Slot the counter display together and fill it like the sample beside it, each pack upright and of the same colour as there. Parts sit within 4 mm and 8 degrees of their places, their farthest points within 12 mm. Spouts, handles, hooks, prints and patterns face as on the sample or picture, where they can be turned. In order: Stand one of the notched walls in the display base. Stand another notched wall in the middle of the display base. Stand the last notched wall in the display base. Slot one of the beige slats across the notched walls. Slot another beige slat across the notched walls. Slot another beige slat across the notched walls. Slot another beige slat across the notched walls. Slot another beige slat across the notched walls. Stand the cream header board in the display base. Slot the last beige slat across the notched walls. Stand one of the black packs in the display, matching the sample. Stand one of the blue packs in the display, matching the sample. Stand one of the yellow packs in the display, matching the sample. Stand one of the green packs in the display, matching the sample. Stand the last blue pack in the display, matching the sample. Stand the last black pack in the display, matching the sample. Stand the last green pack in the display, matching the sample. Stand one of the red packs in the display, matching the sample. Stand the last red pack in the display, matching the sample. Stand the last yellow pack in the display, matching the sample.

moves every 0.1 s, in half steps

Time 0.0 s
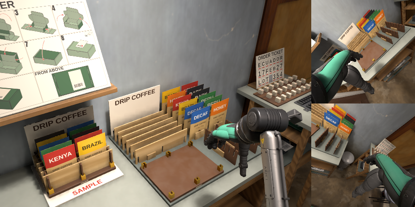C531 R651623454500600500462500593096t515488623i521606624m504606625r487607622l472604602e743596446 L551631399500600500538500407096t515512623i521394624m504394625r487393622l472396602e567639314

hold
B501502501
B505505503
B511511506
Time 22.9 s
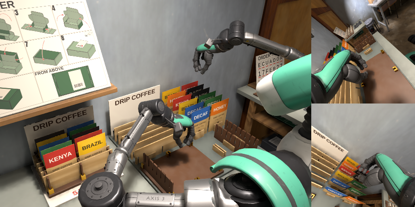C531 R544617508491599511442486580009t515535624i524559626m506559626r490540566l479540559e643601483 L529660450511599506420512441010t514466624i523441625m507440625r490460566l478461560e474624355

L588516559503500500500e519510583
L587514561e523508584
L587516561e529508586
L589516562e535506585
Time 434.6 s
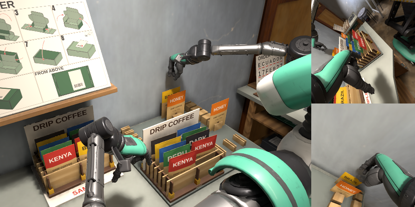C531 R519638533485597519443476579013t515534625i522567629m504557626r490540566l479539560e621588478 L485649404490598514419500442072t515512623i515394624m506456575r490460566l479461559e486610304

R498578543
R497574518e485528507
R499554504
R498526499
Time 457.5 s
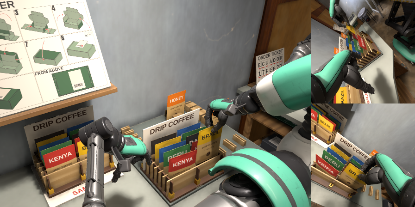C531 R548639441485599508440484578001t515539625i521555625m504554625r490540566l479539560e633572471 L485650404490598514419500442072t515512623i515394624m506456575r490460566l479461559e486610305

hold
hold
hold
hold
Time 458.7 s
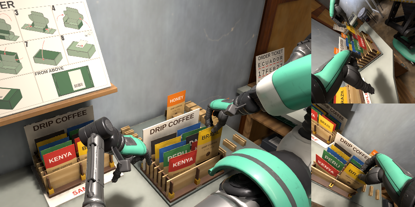C531 R548639441485598508440484578001t515539625i521555625m504554625r490540566l479539560e633572471 L485649404490598514419500442072t515512623i515394624m506456575r490460566l479461559e486610305

hold
hold
hold
hold
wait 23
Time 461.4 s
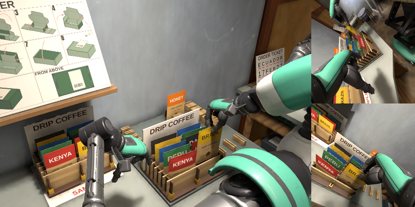C531 R548639441485598508440484578001t515539625i521555625m504554625r490540566l479539560e633572471 L485649404490598514419500442072t515512623i515394624m506456575r490460566l479461559e486610305

R501518498499502502500
R502534497499506502500
R501548496500510500500
R498548496502512501500
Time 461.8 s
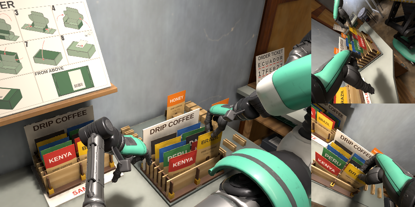C531 R548645441485598508443484580001t515539625i521555625m504554625r490540566l479539560e629573472 L485649404490598514419500442072t515512623i515394624m506456575r490460566l479461559e486610305

R500542497e465502497
R501532498500504500500
R501522498
R500518500
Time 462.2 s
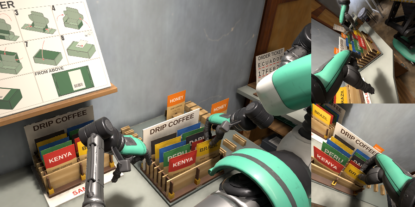C531 R548652440485598509446484583001t515539625i521555625m504554625r490540566l479539560e623574471 L485649404490598514419500442072t515512623i515394624m506456575r490460566l479461559e486610305

R500514500
R500514500
hold
hold
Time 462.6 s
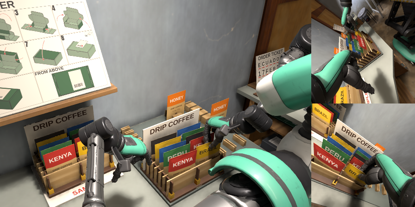C531 R548655440485598509446484583001t515539625i521555625m504554625r490540566l479539560e621575472 L485650404490598514419500442072t515512623i515394624m506456575r490460566l479461559e486610305

hold
Rt500499499i500501500m500503500
Rt501498499i500502500
Rt500497499
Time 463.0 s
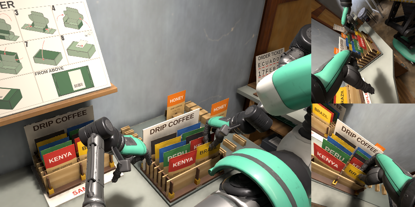C531 R548655440485598509446484583003t515538624i521556625m504556625r490540566l479539560e621575472 L485649404490598514419500442072t515512623i515394624m506456575r490460566l479461559e486610305

Rt500496500
hold
hold
hold
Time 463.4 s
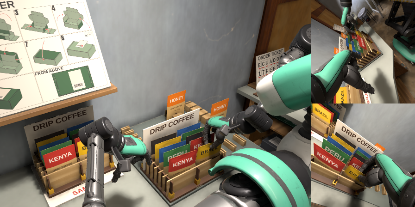C531 R548655440485598509446484583008t515534624i521557625m504557625r490540566l479539560e621575472 L485649404490598514419500442072t515512623i515394624m506456575r490460566l479461559e486610305

hold
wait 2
R500490500
R500480500
R500464500
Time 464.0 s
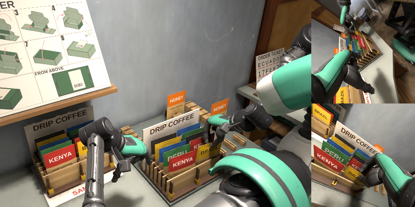C531 R548653440485598509446484583008t515534624i521557625m504557625r490540566l479539560e622574471 L485650404490598514419500442072t515512623i515394624m506456575r490460566l479461559e486610305

R501454498
R503450500
R502456501
R500472500
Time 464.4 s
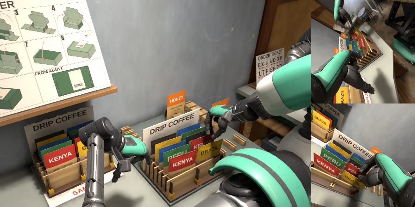C531 R548644440485598509446484583008t515534624i521557625m504557625r490540566l479539560e627572470 L485649404490598514419500442072t515512623i515394624m506456575r490460566l479461559e486610305

hold
hold
hold
hold
R509494521501498498500t500496500i503506500m502506500
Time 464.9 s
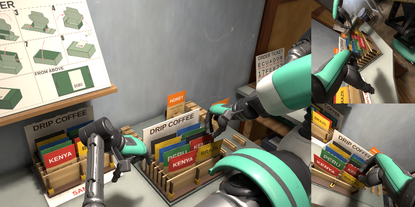C531 R548643440485598509446484583008t515534624i521557625m504557625r490540566l479539560e628571470 L485650404490598514419500442072t515512623i515394624m506456575r490460566l479461559e486610305

R517486545t500491500i503512500m502512500
R529476573501498496500t500486500i503517500m502516500
R536470590501498496500t500483500i501518500m501517500
R539466600501498496500i500512500e608534504
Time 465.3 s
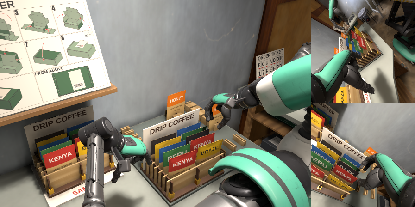C531 R552639453487599510444485581037t515521624i524573625m507573625r490540566l479539560e644576473 L485650404490598514419500442072t515512623i515394624m506456575r490460566l479461559e486610304

R538466601502498497500e598536497
R537466599504498495500e588538495
R538470594504498495500e573538491
R531476577
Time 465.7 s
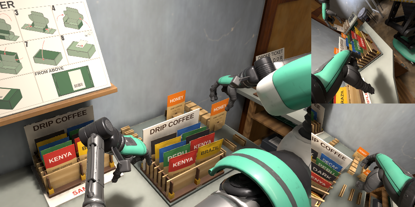C531 R560632474490599511442485580050t515514624i524579625m507579625r490540566l479539560e662584472 L485650403490598514419500442072t515512623i515394624m506456575r490460566l479461559e486610304

R522482555502500497500
R510490530
hold
hold
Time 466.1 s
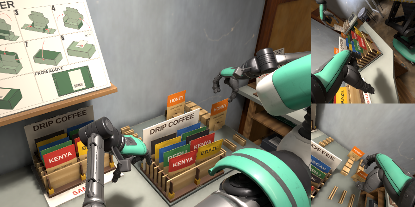C531 R563630481491599512442485580050t515514624i524579625m507579625r490540566l479539560e666586472 L485649404490598514419500442072t515512623i515394624m506456575r490460566l479461559e486610304

hold
hold
hold
hold
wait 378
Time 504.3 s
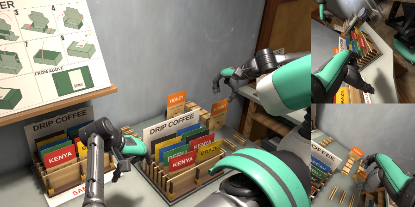C531 R563630481491599512442485580050t515514624i524579625m507579625r490540566l479539560e666586472 L485649404490598514419500442072t515512623i515394624m506456575r490460566l479461559e486610305

L524496500499500502500
L552492500498502503500
L581488504495502506500
L598490512494500508500
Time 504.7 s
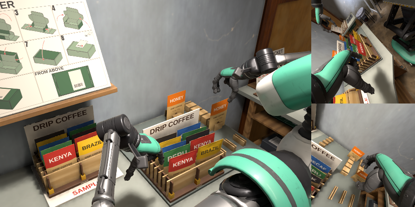C531 R563630481491599512442485580050t515514624i524579625m507579625r490540566l479539560e666586472 L497648404487598512418496442072t515512623i515394624m506456575r490460566l479461559e486610304

L603494525494500508500
L597500536494500508500
L590504546494502508500e454528590
L584506551494500508500e457524607
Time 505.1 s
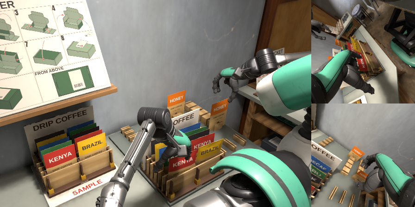C531 R563630481491599512442485580050t515514624i524579625m507579625r490540566l479539560e666586472 L516648412480598508418488443072t515512623i515394624m506456575r490460566l479461559e479615316

L582506554494500508500e461520618
L583506553494500508500
L581508552496502509500
L577506551496500509500
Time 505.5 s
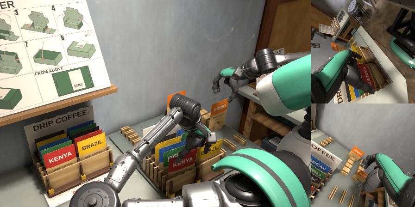C531 R563630481491599512442485580050t515514624i524579625m507579625r490540566l479539560e666586472 L531649421475597504419482444072t515512623i515394624m506456575r490460566l479461559e473618343

L553506546495500506500
L526502539
L503500527
L491500519
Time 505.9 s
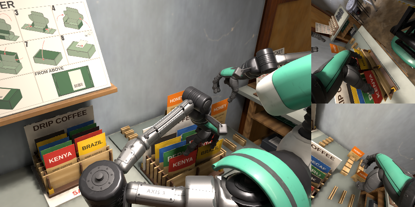C531 R563630481491599512442485580050t515514624i524579625m507579625r490540566l479539560e666586472 L537650429472596502420478444072t515512623i515394624m506456575r490460566l479461559e474619358

L488500513
L489500515
L490498517
L489498515
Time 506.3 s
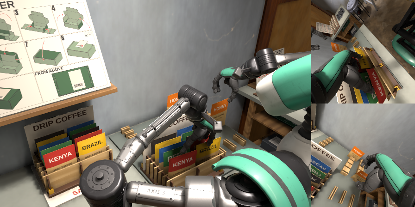C531 R563630481491599512442485580050t515514624i524579625m507579625r490540566l479539560e666586472 L535650433472596502420478444072t515512623i515394624m506456575r490460566l479461559e474620359

L493498510
L500500500
L508496489
L515492476
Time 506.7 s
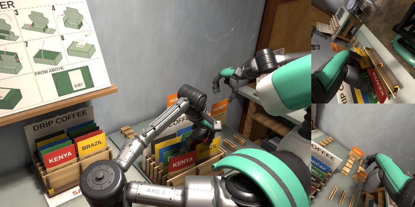C531 R563630481491599512442485580050t515514624i524579625m507579625r490540566l479539560e666586472 L535649432472596502420478444072t515512623i515394624m506456575r490460566l479461559e474620360

L518490471
L520492472e499488492
L513496482
L505498494
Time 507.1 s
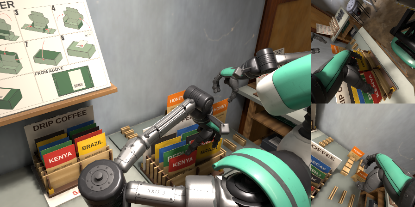C531 R563630481491599512442485580050t515514624i524579625m507579625r490540566l479539560e666586472 L538648427472596503420478444072t515512623i515394624m506456575r490460566l479461559e474618358

hold
hold
hold
hold
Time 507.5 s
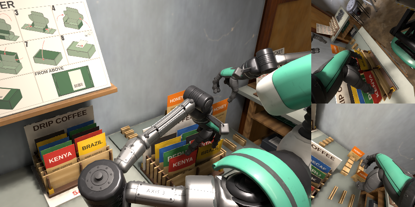C531 R563630481491599512442485580050t515514624i524579625m507579625r490540566l479539560e666586472 L538648428472596502420478444072t515512623i515394624m506456575r490460566l479461559e474618358

hold
hold
hold
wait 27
L496506509
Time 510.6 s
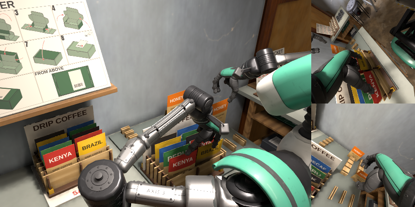C531 R563630481491599512442485580050t515514624i524579625m507579625r490540566l479539560e666586472 L538648428472596502420478444072t515512623i515394624m506456575r490460566l479461559e474618358

L491512519
L490510520
L490504517
L492500514
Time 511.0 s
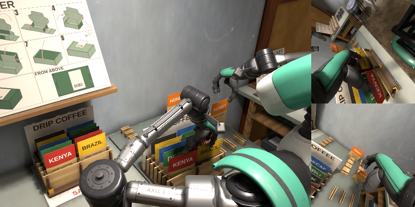C531 R563630481491599512442485580050t515514624i524579625m507579625r490540566l479539560e666586472 L536650431472596502420478444072t515512623i515394624m506456575r490460566l479461559e474619359

L492500514
L491500513
L491500513
hold
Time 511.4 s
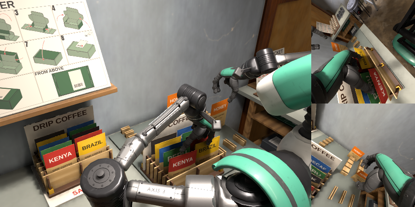C531 R563630481491599512442485580050t515514624i524579625m507579625r490540566l479539560e666586472 L535650434472596502420478444072t515512623i515394624m506456575r490460566l479461559e474619360

hold
hold
hold
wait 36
L501498498
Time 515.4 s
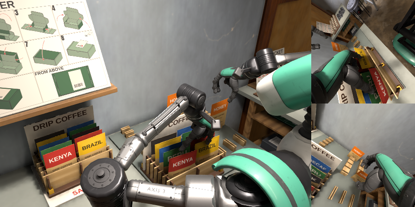C531 R563630481491599512442485580050t515514624i524579625m507579625r490540566l479539560e666586472 L535650434472596502420478444072t515512623i515394624m506456575r490460566l479461559e474619361

L502498497
L504498495
L504500495
L504500495
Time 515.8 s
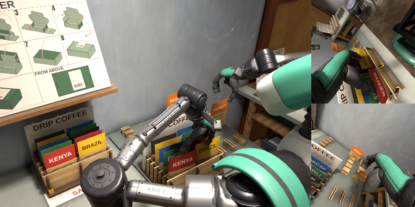C531 R563630481491599512442485580050t515514624i524579625m507579625r490540566l479539560e666586472 L535650434472596503420478444072t515512623i515394624m506456575r490460566l479461559e474619360

L504500495
L504500495
L504498491
L511490481
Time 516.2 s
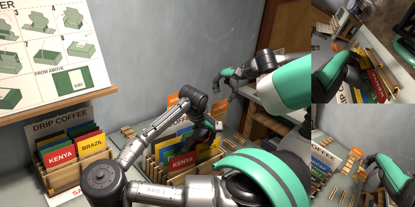C531 R563630481491599512442485580050t515514624i524579625m507579625r490540566l479539560e666586472 L536650432472596502420478444072t515512623i515394624m506456575r490460566l479461559e474619360

L511476468
L488458455504500495500
L457446447506500492500
L432448441508500489500
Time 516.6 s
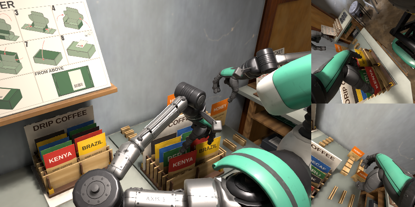C531 R563630481491599512442485580050t515514624i524579625m507579625r490540566l479539560e666586472 L532641423476597506419483444072t515512623i515394624m506456575r490460566l479461559e473617350

L416462439508500489500
L405482443505498489500
L400500447504498491500
L399510449504500491500
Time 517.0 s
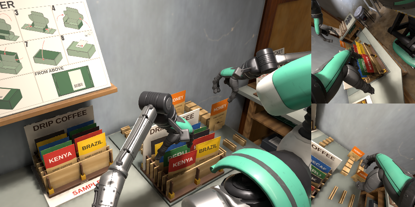C531 R563630481491599512442485580050t515514624i524579625m507579625r490540566l479539560e666586472 L513639412483598510419492443072t515512623i515394624m506456575r490460566l479461559e476615323

L399512449506500492500
L400510450505500494500
L406510452505500494500
L425510460504500495500
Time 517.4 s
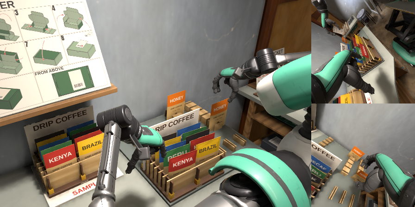C531 R563630481491599512442485580050t515514624i524579625m507579625r490540566l479539560e666586472 L493641402489598514418499442072t515512623i515394624m506456575r490460566l479461559e486609304

L446508473502500497500e516494477
L472504487e505502494
L491500496e500504500
hold
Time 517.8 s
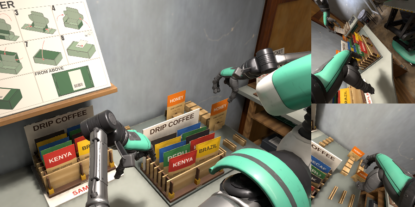C531 R563630481491599512442485580050t515514624i524579625m507579625r490540566l479539560e666586472 L488642399490598514418500442072t515512623i515394624m506456575r490460566l479461559e488609301

hold
hold
hold
hold
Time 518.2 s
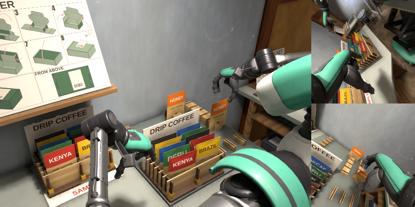C531 R563630481491599512442485580050t515514624i524579625m507579625r490540566l479539560e666586472 L488642399489598514418499442072t515512623i515394624m506456575r490460566l479461559e488609301

hold
hold
hold
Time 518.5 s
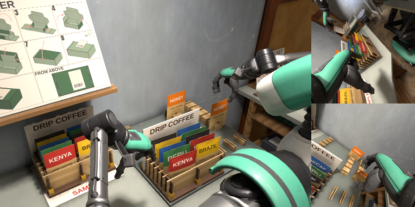C531 R563630481491599512442485580050t515514624i524579625m507579625r490540566l479539560e666586472 L488642399489598514418499442072t515512623i515394624m506456575r490460566l479461559e488609301

hold
hold
hold
hold
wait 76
done
